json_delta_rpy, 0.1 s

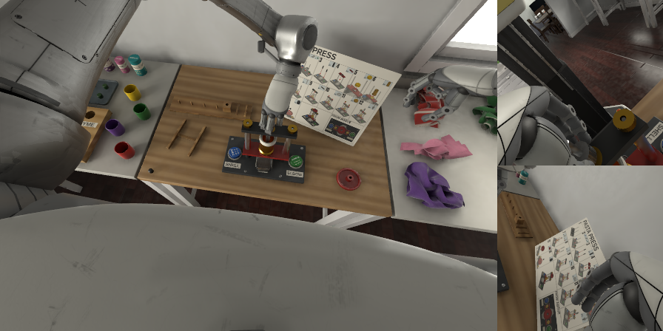R 526 -374 1152, 1 1 -100, 82 57 2, 37, tips 14 24 134, 25 77 135, 7 78 135, -11 43 71. L 497 -1 1058, 0 -1 -100, 98 -19 1, 19, tips 16 -34 133, 25 -68 134, 6 -71 134, -11 -45 61. Base. Head 9 66. Camera 116 6 1580, 40 6 -91, 15 -99 0

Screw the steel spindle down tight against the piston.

{"left": {"position": {"x": -0.2, "y": -0.6, "z": 0.2}, "rotation": {"roll": -0.1, "pitch": 0.4, "yaw": -11.5}, "grip": 0.06, "thumb": {"thumb_x": -0.1, "thumb_y": 10.5, "thumb_z": 3.2}, "index": {"index_x": 1.0, "index_y": -5.8, "index_z": 1.0}, "middle": {"middle_x": -0.6, "middle_y": -4.9, "middle_z": 2.2}, "ring": {"ring_x": 0.0, "ring_y": 1.2, "ring_z": 1.3}}}
